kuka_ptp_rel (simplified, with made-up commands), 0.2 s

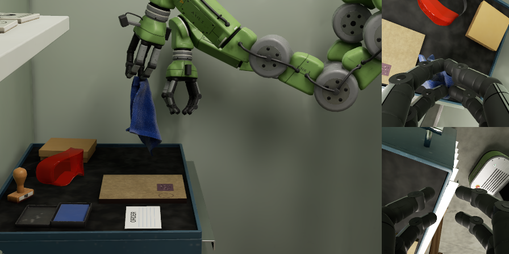R joints 8 13 79 22 130 155 -95, 575 -209 117, -1 24 -97, -89 -45 -11, 24, tips 18 -20 147, 18 20 147, -18 20 146, -18 -19 147. L joints -11 40 61 30 124 145 -110, 677 77 271, 33 -9 -94, 40 -89 22, 0, tips 19 3 147, 18 -6 148, -18 -3 147, -18 12 146. Torso joints 769. Camera 483 1643 518, 3 -97 -24, -100 -4 2

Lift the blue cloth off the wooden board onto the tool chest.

R: PTP_REL {A1 0.59, A2 -0.17, A3 1.42, A4 -1.13, A5 1.07, A6 0.31, A7 4.65}
R: GRIP(23.9)
L: PTP_REL {A1 -2.67, A2 5.14, A3 -6.36, A4 0.47, A5 1.41, A6 -1.71, A7 7.64}
L: GRIP(0.1)
SET_torso({t1 -5.5})
